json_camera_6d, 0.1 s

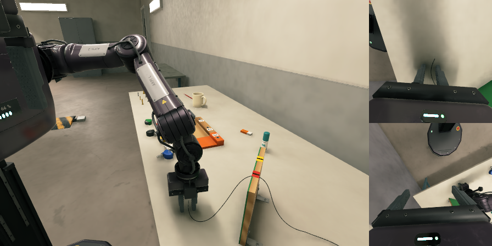R -196 -5 190, 1 91 43, 9 -42 90, 110. L 10 254 584, 1 91 42, 99 -8 14, 26. Camera 1312, -1 -91 -42
{"right": {"position": [-0.196, -0.005, 0.190], "rotation": [-0.996, -0.029, 0.086, 0.090, -0.424, 0.901], "gripper": 0.110}, "left": {"position": [0.010, 0.254, 0.584], "rotation": [-0.160, -0.417, 0.894, 0.987, -0.080, 0.140], "gripper": 0.026}}

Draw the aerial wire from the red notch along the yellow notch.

{"right": {"position": [-0.196, -0.005, 0.191], "rotation": [-0.996, -0.029, 0.086, 0.090, -0.424, 0.901], "gripper": 0.110}, "left": {"position": [0.009, 0.260, 0.586], "rotation": [-0.160, -0.417, 0.895, 0.987, -0.080, 0.139], "gripper": 0.026}}
